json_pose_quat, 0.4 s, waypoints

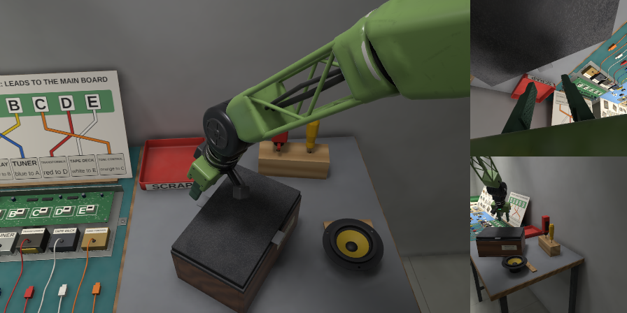R 893 175 181, 35 14 -93, -22 97 6, 46. Base. Camera 423 445 840, 55 -42 -72, -63 -78 -2
{"arm": {"position": [0.893, 0.175, 0.181], "rotation": [0.185, -0.105, 0.976, 0.052], "gripper": 0.046}, "base": [0.000, 0.000, 0.000]}

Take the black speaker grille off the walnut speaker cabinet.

{"arm": {"position": [0.903, 0.178, 0.159], "rotation": [0.171, -0.172, 0.970, 0.029]}}
